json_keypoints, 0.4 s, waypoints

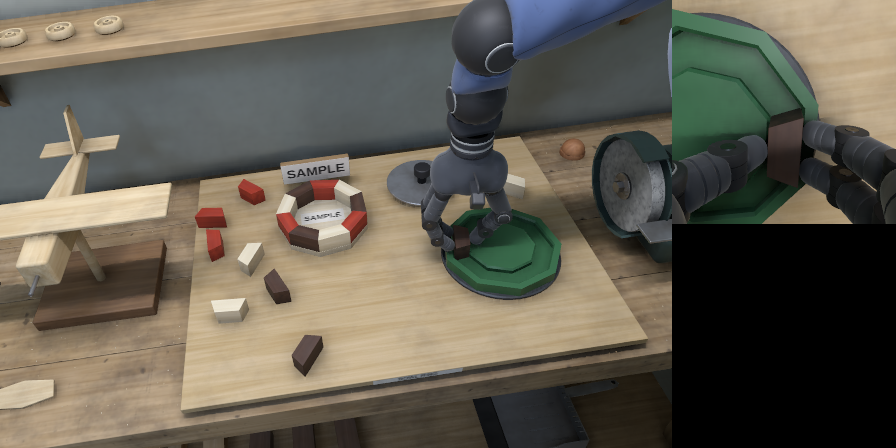R 633 -184 74, 1 -1 -100, 38 92 0, 24, tips 0 -24 176, 15 23 178, -15 23 178. Base. Camera 60 167 737, 70 -17 -69, -31 -95 -8
{"arm": {"points": [631.9, -183.2, 194.0, 625.0, -204.9, 74.1, 641.9, -164.1, 73.9], "thumb": [0.0, -24.0, 176.0], "index": [15.2, 22.6, 177.9], "middle": [-15.2, 22.8, 178.0]}, "base": [0.0, 0.0, 0.000]}

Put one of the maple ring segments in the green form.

{"arm": {"points": [632.2, -161.7, 236.1, 621.4, -192.1, 116.4, 644.3, -134.8, 115.7], "thumb": [0.0, -32.0, 176.0], "index": [15.2, 31.6, 177.9], "middle": [-15.2, 31.8, 178.0]}, "base": [-0.5, -0.1, 0.000]}
